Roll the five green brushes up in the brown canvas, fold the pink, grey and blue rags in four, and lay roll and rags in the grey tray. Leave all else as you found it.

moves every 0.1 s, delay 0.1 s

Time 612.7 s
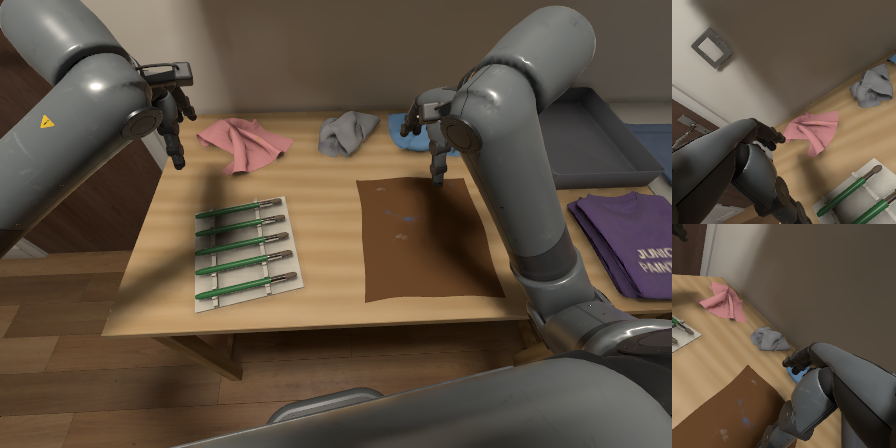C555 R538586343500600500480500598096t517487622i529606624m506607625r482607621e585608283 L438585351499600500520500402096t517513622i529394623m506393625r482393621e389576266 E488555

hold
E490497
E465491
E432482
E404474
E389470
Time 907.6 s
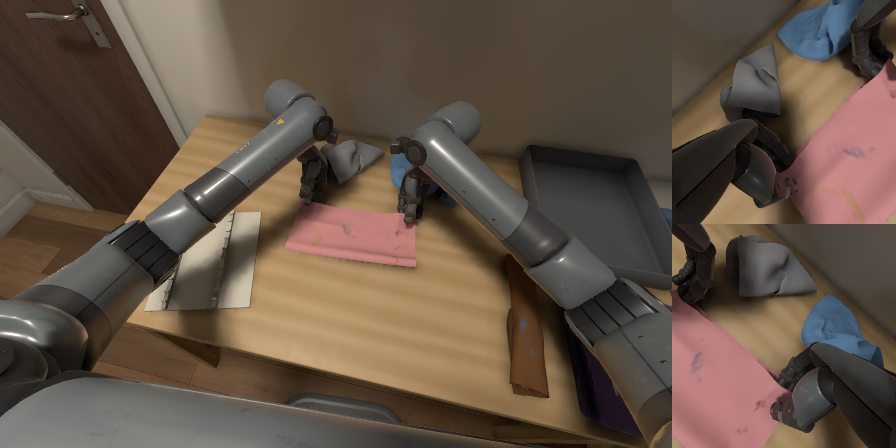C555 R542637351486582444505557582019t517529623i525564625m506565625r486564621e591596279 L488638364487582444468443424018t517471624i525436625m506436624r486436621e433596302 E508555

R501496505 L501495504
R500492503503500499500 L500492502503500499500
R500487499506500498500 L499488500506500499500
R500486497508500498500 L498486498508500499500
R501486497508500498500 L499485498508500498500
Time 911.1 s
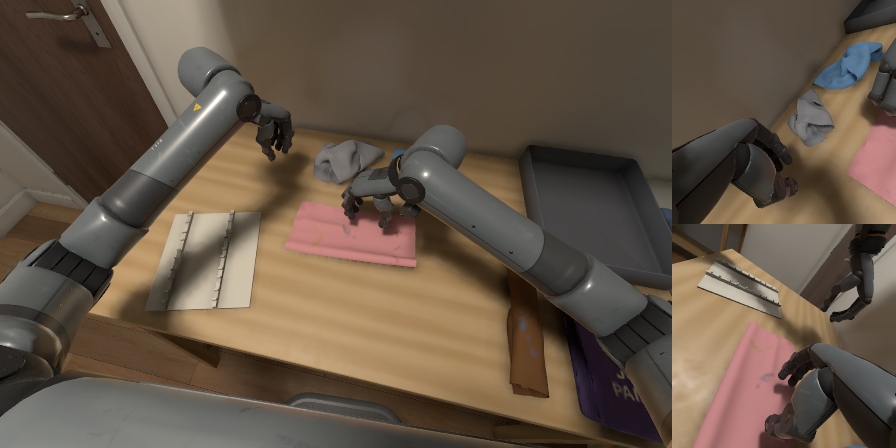C555 R518633345504600496410505544052t517513623i527580625m506581625r484581621e598596273 L469616380497600494443493418018t517471624i525436625m506436624r486436621e412595292 E508555

R487506498502484504500 L492497506504503498500
R488507498502484503500 L492497506504504498500
R489506498502486503500 L491497506503503498500
R493504498502492503500
R498501499501497501500 L499500500500501500500
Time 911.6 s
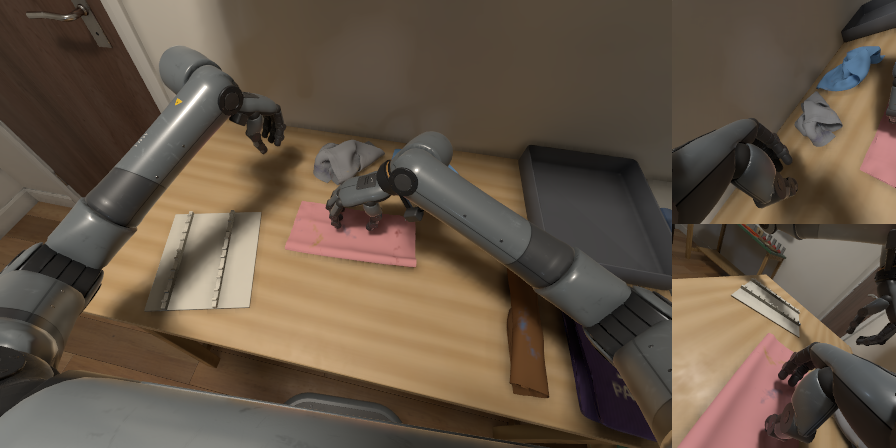C555 R511636344498600500402498519052t517513623i527580625m506581625r484581621e595596275 L465615383500600500439500421018t517471624i525436625m506436624r486436621e410594290 E508555

hold
hold
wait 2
R500502499
R500505498
R501506497
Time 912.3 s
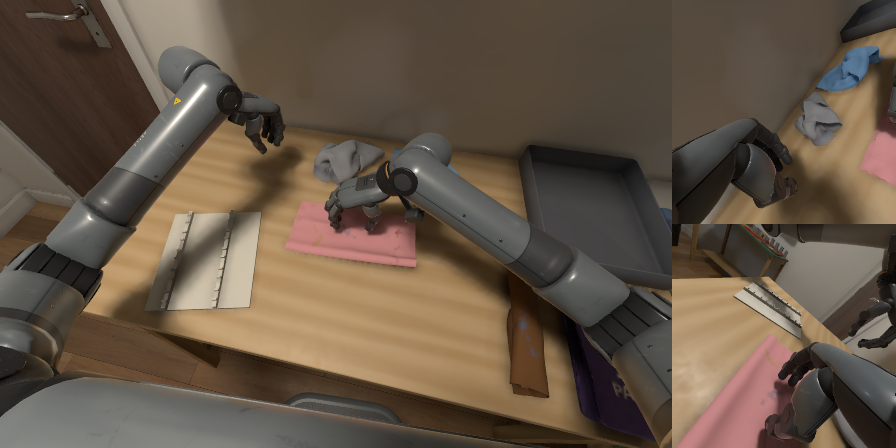C555 R511636344498600500402498519052t517513623i527580625m506581625r484581621e595596275 L465615383500600499439499421018t517471624i525436625m506436624r486436621e410594291 E508555

R501506497
R500506497500500501500
R500506497
hold
R500501499
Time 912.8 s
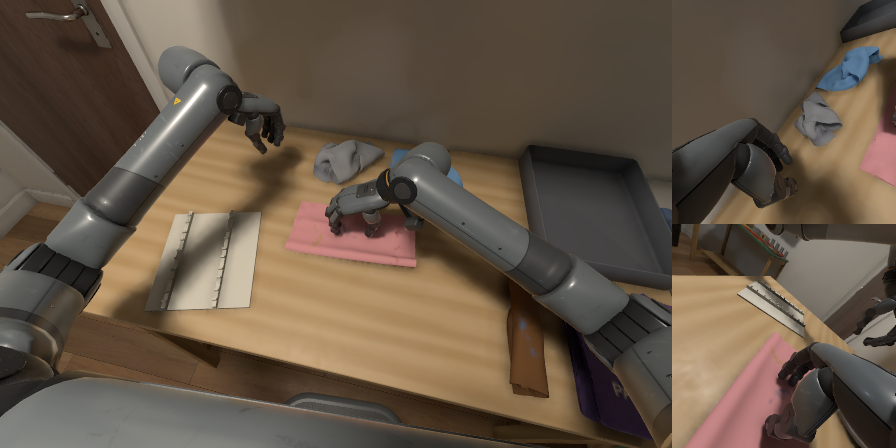C555 R512640342497600500402497519052t517513623i527580625m506581625r484581621e595598273 L465615383500600499439499421018t517471624i525436625m506436624r486436621e410594291 E508555

hold
hold
R500501500
R500502500
hold
hold
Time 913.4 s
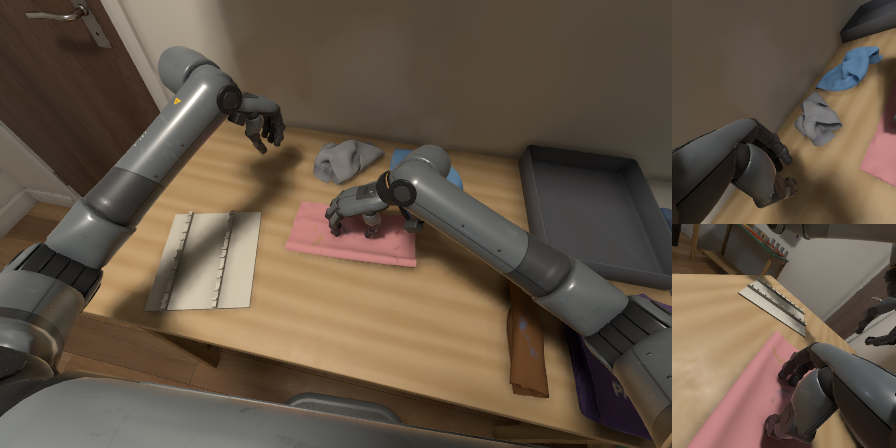C555 R512640342497600500402497519052t517513623i527580625m506581625r484581621e595598273 L465615383500600499439499421018t517471624i525436625m506436624r486436621e410594291 E508555

hold
R500501500
R500502500
R500502500
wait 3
R500502500
hold
hold
Rt500505501i500497500m500497500r500497500
